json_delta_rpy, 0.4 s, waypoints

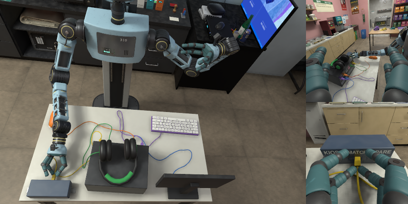R 699 -237 44, 96 0 -28, 0 -100 0, 30, tips 18 -23 131, 19 23 131, -19 9 126, -19 -8 126. L 293 343 484, 40 -91 -7, -91 -39 -14, 112, tips 19 66 131, 19 -66 131, -19 -66 131, -19 66 131. Base. Camera 959 55 1084, -56 15 -82, 2 99 17

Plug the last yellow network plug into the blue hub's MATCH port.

{"right": {"position": {"x": -12.5, "y": 0.7, "z": 1.9}, "rotation": {"roll": -0.2, "pitch": -0.4, "yaw": 0.5}, "grip": 0.32, "thumb": {"thumb_x": 0.0, "thumb_y": -2.5, "thumb_z": 0.0}, "index": {"index_x": 0.0, "index_y": 2.7, "index_z": 0.0}, "middle": {"middle_x": 0.0, "middle_y": 21.0, "middle_z": 4.9}, "ring": {"ring_x": 0.0, "ring_y": -20.1, "ring_z": 5.0}}, "left": {"position": {"x": 1.9, "y": 1.0, "z": -0.7}}, "base": {"forward": 0.3, "left": 0.0, "turn_left": 0.1}}
